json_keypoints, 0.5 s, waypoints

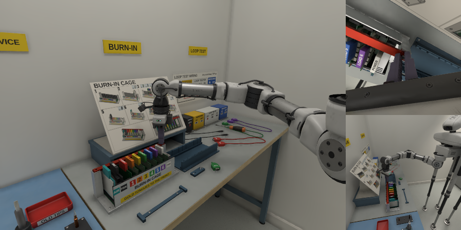R 806 4 981, 1 0 -100, 63 -77 0, 8. Base. Camera 271 482 1311, 67 -68 -29, -71 -70 1
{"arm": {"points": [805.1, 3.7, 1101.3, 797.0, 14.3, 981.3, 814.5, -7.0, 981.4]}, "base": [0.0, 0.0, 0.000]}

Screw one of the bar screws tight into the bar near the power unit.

{"arm": {"points": [805.2, 3.6, 1100.5, 810.2, 12.0, 980.5, 800.2, -5.3, 980.5]}, "base": [-0.1, 0.0, 0.000]}
